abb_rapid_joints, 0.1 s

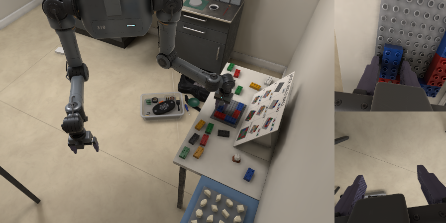R joints 7 0 -6 94 2 -101 4, 469 -206 119, 0 0 -100, 0 -100 0, 94. L joints -5 -7 52 98 37 -89 56, 206 528 35, 0 0 -100, 57 82 0, 40. Torso joints 659. Base. Camera 1117 143 1193, -62 5 -79, 9 100 -1
T_ROB_R: MoveAbsJ [6.6,-0.3,-5.9,94.4,1.8,-101.1,4.2], vmax, fine, tool0;
T_ROB_R: g_MoveTo 94.0;
T_ROB_L: MoveAbsJ [-4.8,-7.1,51.6,97.5,37.3,-88.9,56.2], vmax, fine, tool0;
T_ROB_L: g_MoveTo 40.3;
Set_torso [659.4];
Set_base [0.0,0.0,0.0];

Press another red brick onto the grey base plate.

T_ROB_R: MoveAbsJ [6.6,-0.3,-5.9,94.4,1.8,-101.0,4.2], vmax, fine, tool0;
T_ROB_L: MoveAbsJ [-7.0,-6.8,51.5,101.0,37.5,-92.0,55.6], vmax, fine, tool0;
Set_base [-0.1,-0.2,0.0];
